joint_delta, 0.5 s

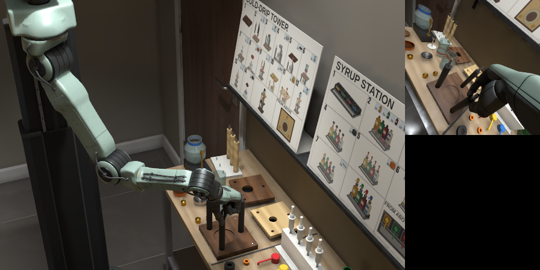R joints -41 26 79 36 -93 -68, 427 463 167, -1 0 -100, -42 91 0, 2, tips 9 40 148, 27 69 150, 8 54 84, -14 50 75. Torso joints 757. Base. Camera 1899 -165 1520, -79 30 -54, 36 93 -1

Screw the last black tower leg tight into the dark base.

R500498506499499503508t512492501i494507500m500500499r500500500 B500500500
